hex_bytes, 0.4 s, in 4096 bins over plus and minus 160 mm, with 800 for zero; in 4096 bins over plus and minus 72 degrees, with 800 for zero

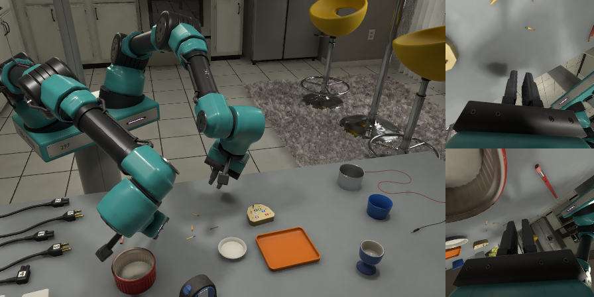R -160 578 617, 4 76 65, -86 -31 41, 12. L -8 577 772, -32 94 11, -88 -34 32, 13. Camera 1451, 0 53 85, 100 -1 0

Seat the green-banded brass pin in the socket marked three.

8138167FD8007FA804DFE9718E28C58A17A3B4CDDB
